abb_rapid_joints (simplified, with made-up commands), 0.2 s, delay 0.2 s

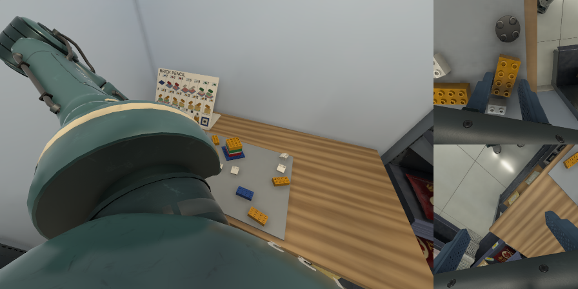R joints 112 35 -80 113 -63 103 -97, 346 -102 388, 0 0 -100, 0 100 0, 110. L joints 47 119 -106 133 63 -38 130, 113 451 50, 0 -1 -100, -96 -28 1, 38. Torso joints 500. Base. Head 60 43. Camera 70 72 572, 36 63 -69, 87 -50 0
T_ROB_R: MoveAbsJ [112.3,34.6,-79.6,113.2,-63.4,103.0,-96.6], v10, fine, tool0;
T_ROB_R: g_MoveTo 110.0;
T_ROB_L: MoveAbsJ [47.3,119.2,-106.4,133.0,62.6,-37.7,130.3], v10, fine, tool0;
T_ROB_L: g_MoveTo 37.7;
Set_torso [499.8];
Set_base [0.0,0.0,0.0];
Set_head [60.2,43.4];

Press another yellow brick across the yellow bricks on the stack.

T_ROB_L: MoveAbsJ [47.6,116.7,-108.6,131.0,60.0,-36.4,132.0], v60, fine, tool0;
Set_base [-0.1,0.0,0.0];
Set_head [60.0,43.4];
